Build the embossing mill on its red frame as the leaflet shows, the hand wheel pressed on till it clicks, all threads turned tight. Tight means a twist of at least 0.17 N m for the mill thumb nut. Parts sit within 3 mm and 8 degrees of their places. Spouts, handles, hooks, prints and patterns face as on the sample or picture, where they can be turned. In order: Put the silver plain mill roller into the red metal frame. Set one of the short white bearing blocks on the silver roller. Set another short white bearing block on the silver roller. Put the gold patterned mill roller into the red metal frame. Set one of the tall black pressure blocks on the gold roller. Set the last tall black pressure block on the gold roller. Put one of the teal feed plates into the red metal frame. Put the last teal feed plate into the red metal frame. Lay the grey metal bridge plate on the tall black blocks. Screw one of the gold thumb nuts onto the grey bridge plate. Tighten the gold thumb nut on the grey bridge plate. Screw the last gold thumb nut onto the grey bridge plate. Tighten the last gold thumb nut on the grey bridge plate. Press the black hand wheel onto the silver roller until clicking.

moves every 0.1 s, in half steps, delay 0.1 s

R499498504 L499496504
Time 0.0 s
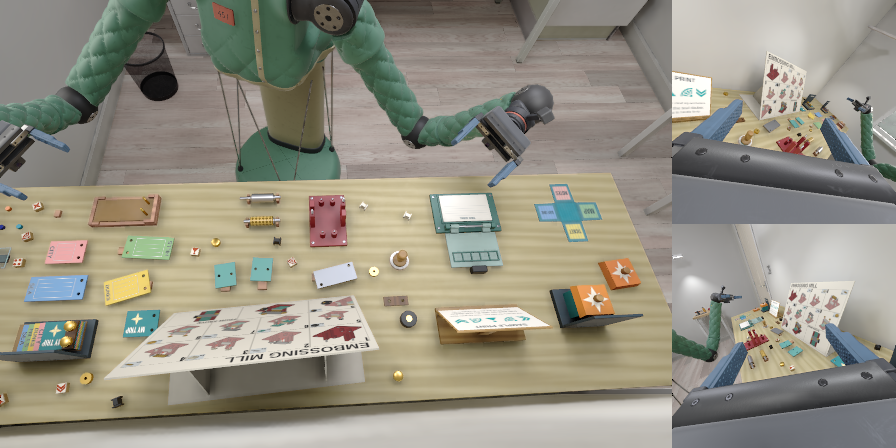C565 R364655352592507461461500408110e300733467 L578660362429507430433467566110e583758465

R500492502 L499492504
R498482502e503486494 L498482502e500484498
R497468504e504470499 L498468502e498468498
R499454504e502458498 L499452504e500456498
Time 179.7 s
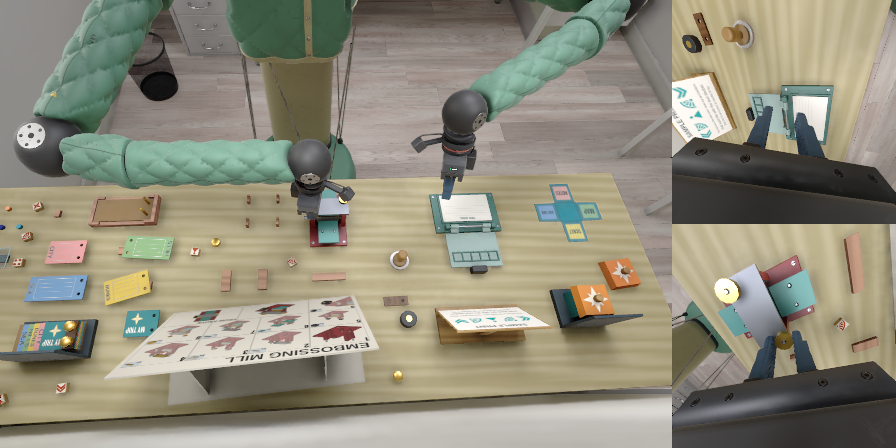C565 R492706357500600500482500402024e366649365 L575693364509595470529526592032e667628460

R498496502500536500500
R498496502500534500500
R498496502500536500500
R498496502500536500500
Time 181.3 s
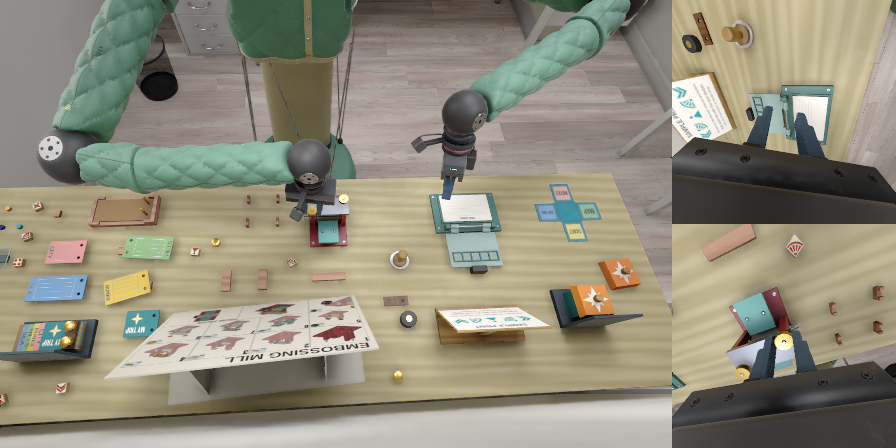C565 R492706357500600500402500519024e367662369 L575694364509595470529526592032e667628460

hold
hold
hold
R498496502500510500490
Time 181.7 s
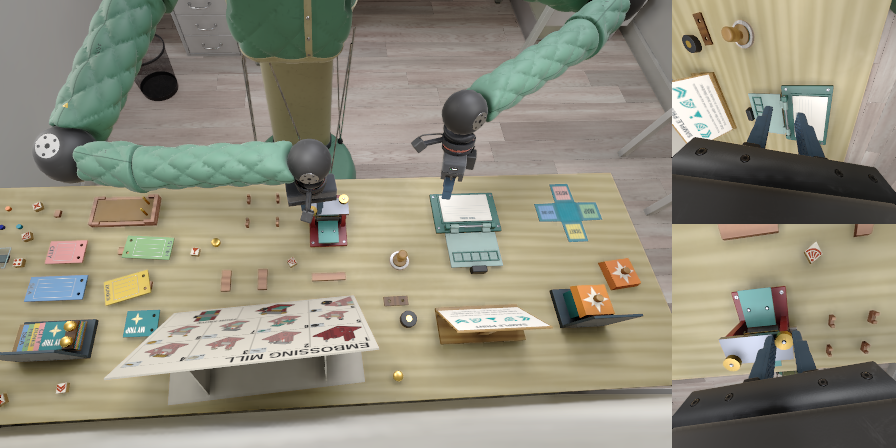C565 R492706357500600500401500484024e367659368 L575694364509595470529526592032e667628460

R498496502500520500500
R498496502500522500500
R498496502500522500500
R498496502500524500500
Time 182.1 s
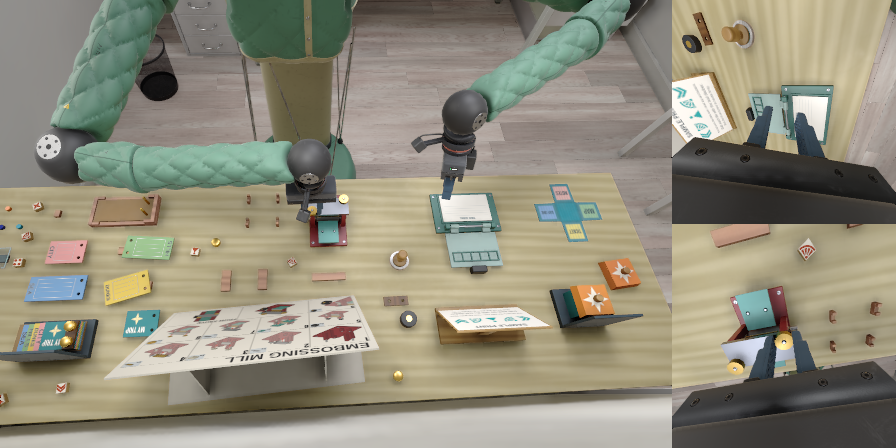C565 R492706357500600500400500495024e367660368 L575694364509595470529526592032e667628460

R498496502500522500500
R498496502500522500500
R498496502500524500500
R498496502500524500500
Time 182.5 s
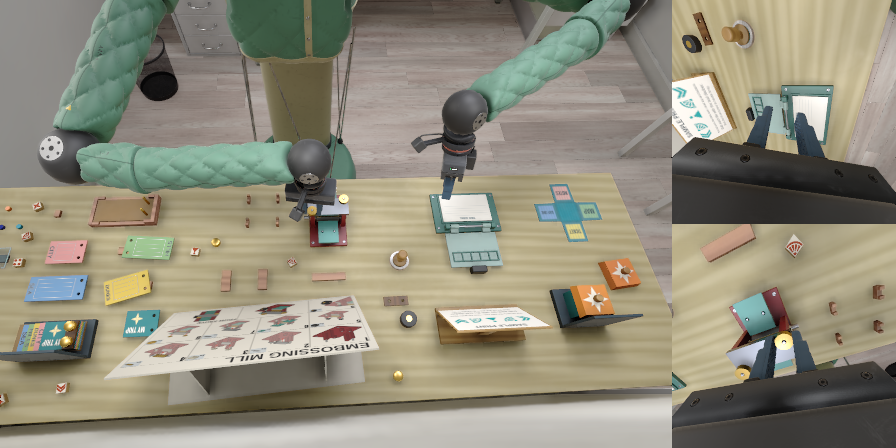C565 R492706357500600500401500513024e367662369 L575694364509595470529526592032e667628460

R498496502500522500500
R498496502500522500500
R498496502500522500500
R498496502500522500500
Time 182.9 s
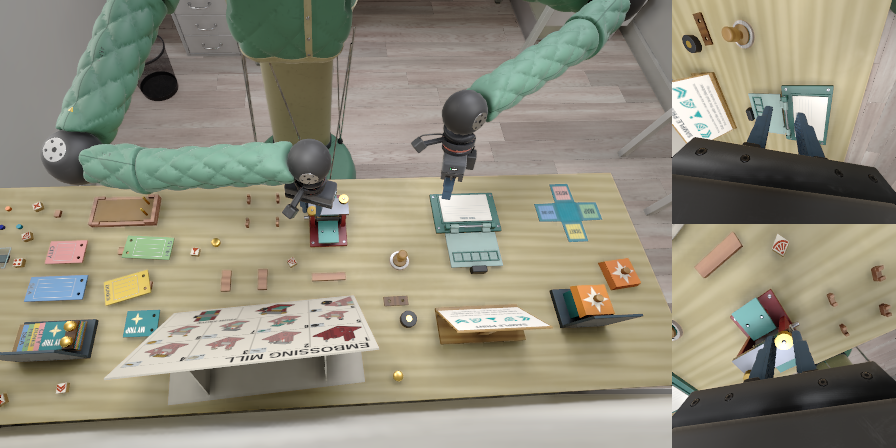C565 R492706357500600500404500528024e367664369 L575694364509595470529526592032e667628460

R498496502500524500500
R498496502500524500500
R498496502500522500500
R498496502500522500500
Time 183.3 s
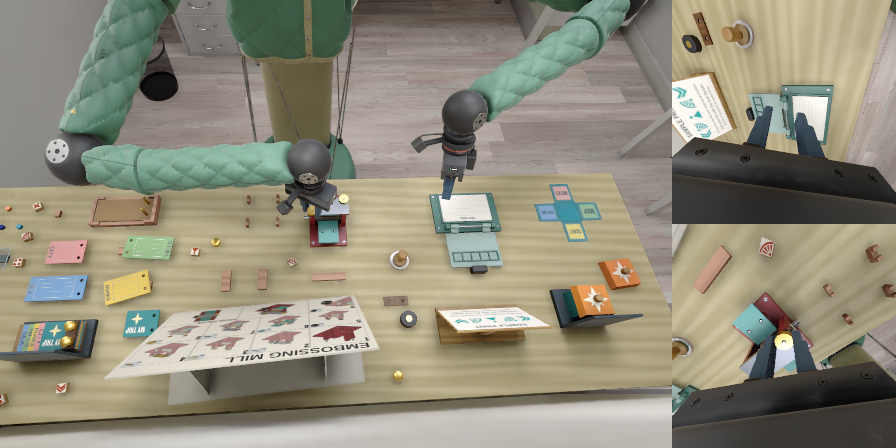C565 R492706357500600500410500544024e367666370 L575694364509595470529526592032e667628460

R498496502500522500500
R498496502500522500500
R498496502500524500500
R498496502500524500500
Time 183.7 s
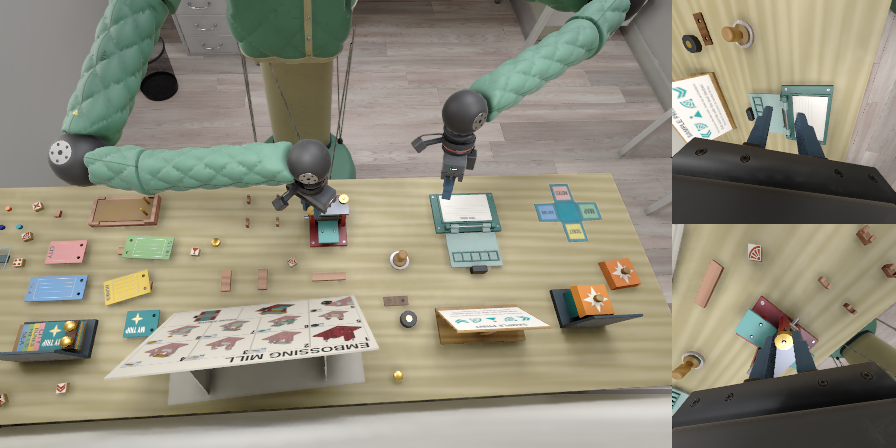C565 R492706357500600500419500559024e368668371 L575694364509595470529526592032e667628460

R498496502500522500500
R498496502500522500500
R498496502500520500500
R498496502500512500500
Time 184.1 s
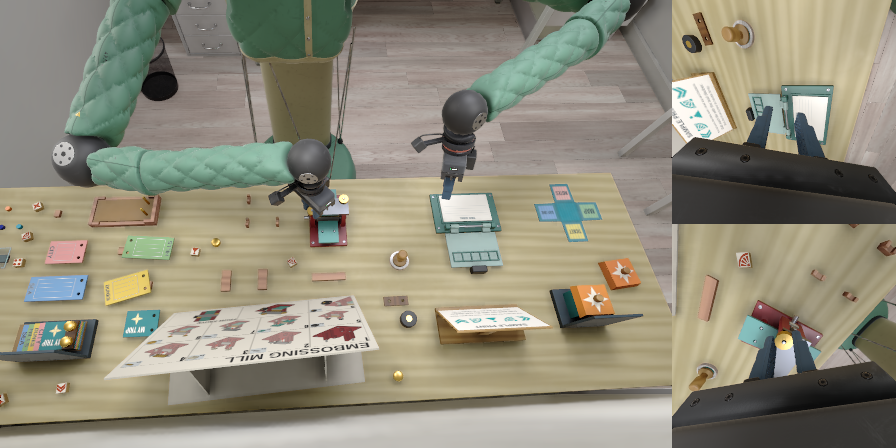C565 R492706357500600500432500574024e368670371 L575694364509595470529526592032e667628460

hold
R498496502500502500500
hold
R498496502500500500510
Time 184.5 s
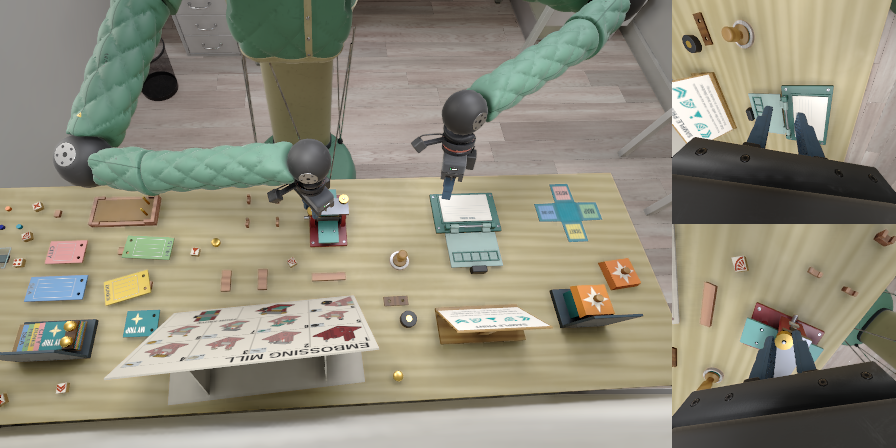C565 R492706357500600500436500577024e368670372 L575694364509595470529526592032e667628460

R498496502500490500508
R498496502500476500500
R498498502500450500500e501478490
R500498502500426500500
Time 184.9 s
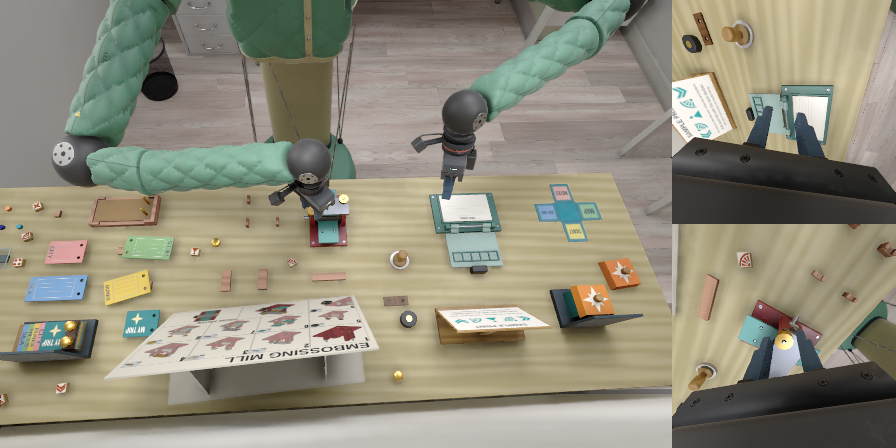C565 R492706357500600500430500571034e368669371 L575693364509595470529526592032e667628460

R500498502500408500500
R498496502500402500500
R498496502500398498500
R498496504500396498500
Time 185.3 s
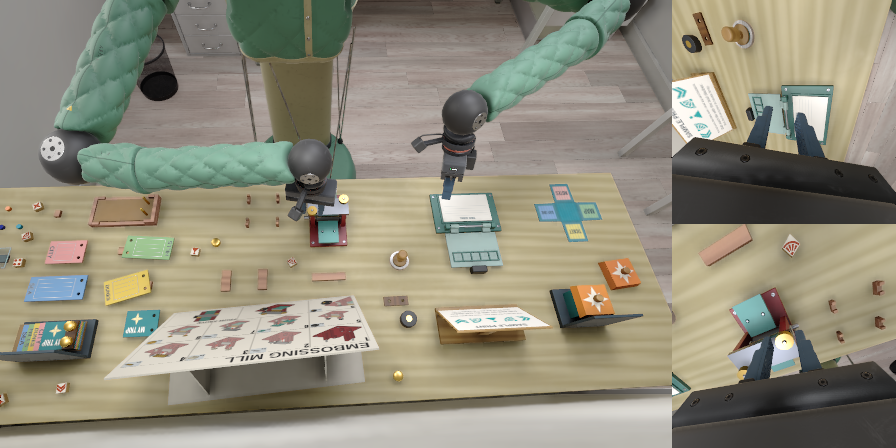C565 R492706357500600500401500515032e367662369 L575694364509595470529526592032e667628460

R498498504500396500500
R498498502498396500500
R498496502500396500500
R498496502500396500500e503466488
